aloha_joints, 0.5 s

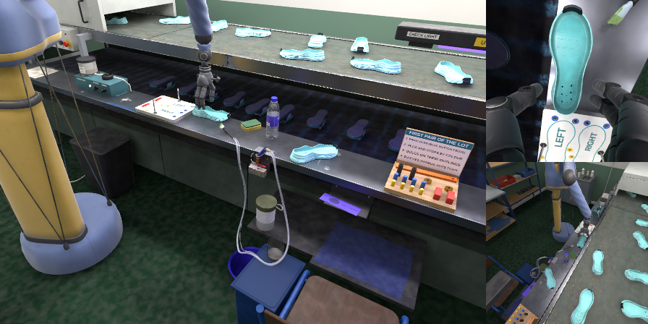R joints 14 97 -71 99 -32 -1 -66, 310 -819 834, 1 1 -100, -93 36 0, 89, tips 0 -57 177, 15 55 178, -15 55 178. Torso joints 914. Base. Camera -1387 -1117 1562, 83 4 -55, 6 -100 1
[0.239, 1.694, -1.234, 1.727, -0.566, -0.011, -1.146, 0.59, 0.000, -0.057, 0.177, 0.015, 0.055, 0.178, -0.015, 0.055, 0.178, 0.914, 0.000, 0.000, 0.000]

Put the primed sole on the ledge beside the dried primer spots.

[0.228, 1.655, -1.241, 1.690, -0.550, -0.017, -1.150, 0.59, 0.000, -0.057, 0.177, 0.015, 0.056, 0.178, -0.015, 0.055, 0.178, 0.914, 0.000, 0.000, 0.000]
